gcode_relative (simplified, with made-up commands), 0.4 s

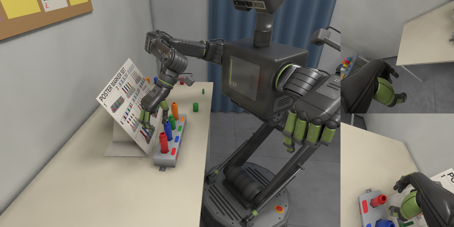R 490 17 155, 0 0 -100, 99 10 0, 42, tips 13 19 124, 24 75 125, 7 76 125, -10 41 61, -22 40 55. L 340 431 300, 0 0 -100, -100 9 0, 27, tips 15 -17 125, 15 -75 125, 6 -44 74, -10 -41 66, -21 -39 59. Base. Camera 700 627 599, -34 -78 -53, -89 44 -8

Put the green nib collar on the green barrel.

T1 G91 G1 X12.1 Y-73.2 Z58.6 A-0.1 B0.0 C5.7 S43.5
T1 M100 (thumb) 1.1 0.1 0.0
T1 M100 (ring) 0.1 0.0 1.3
T1 M100 (little) -0.5 0.0 1.2
T2 G91 G1 X0.2 Y-0.5 Z0.1
